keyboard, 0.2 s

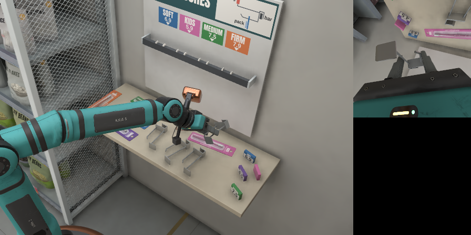R 163 907 979, 74 64 21, -63 53 57, 45. Camera 1111, 2 65 76, 100 -4 0

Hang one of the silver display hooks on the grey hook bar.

> a3 r26 w6 k5 q1 l6 x10
